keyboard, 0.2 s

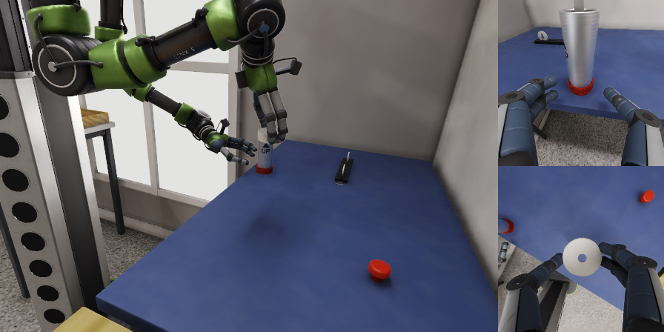R 51 148 588, 25 97 6, 26 -1 -97, 49, tips 0 -32 145, 12 33 147, -12 34 147. L 9 318 902, 91 34 -23, -28 10 -96, 68, tips 0 43 146, 12 -42 146, -12 -42 146. Base. Camera 366, 1 37 93, 100 -4 0

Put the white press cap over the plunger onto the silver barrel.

R> d2 w47 q6 x15
